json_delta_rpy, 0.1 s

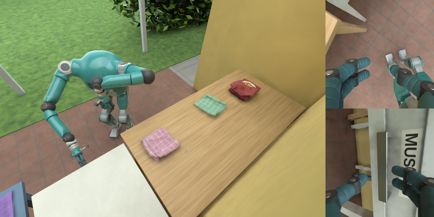R 720 20 677, 66 61 -44, 32 30 90, 40, tips 0 -29 146, 12 28 146, -12 28 146. L 397 145 930, 1 0 -100, -33 -94 0, 32, tips 0 25 145, 12 -24 146, -12 -24 146. Base. Camera 1075 551 1763, -65 -2 -76, -5 100 2

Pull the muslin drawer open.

{"right": {"position": {"x": 3.2, "y": 2.4, "z": -0.8}, "rotation": {"roll": 0.0, "pitch": -0.5, "yaw": -0.5}}}
